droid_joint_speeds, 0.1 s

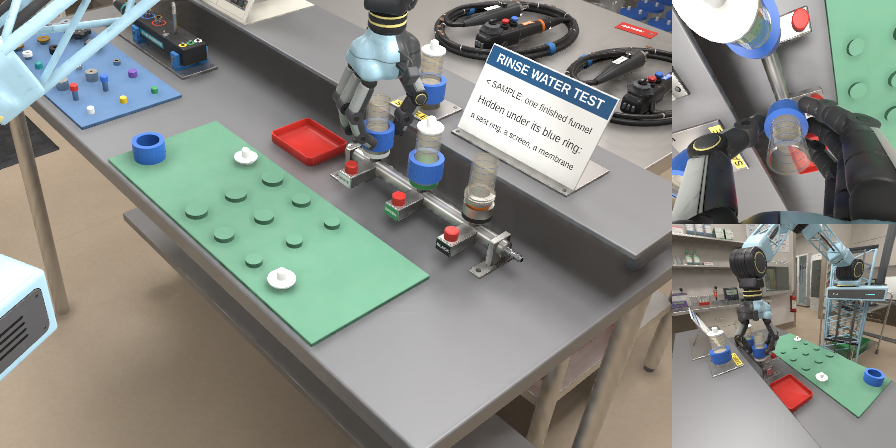R joints 31 57 29 75 -30 55 -130, 850 -197 963, 0 0 -100, -70 71 0, 51, tips 0 -35 176, 30 26 177, 0 39 179, -30 26 177. Torso joints 596. Camera -231 -595 1626, 73 32 -60, 42 -91 4

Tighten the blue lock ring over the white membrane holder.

[-0.22, -0.06, -0.39, -0.04, 0.41, -0.03, 1.55, 0.76, 0.000, 0.000, 0.000, 0.000, 0.000, 0.000, 0.000, 0.000, 0.000, 0.000, 0.000, 0.000, 0.000]
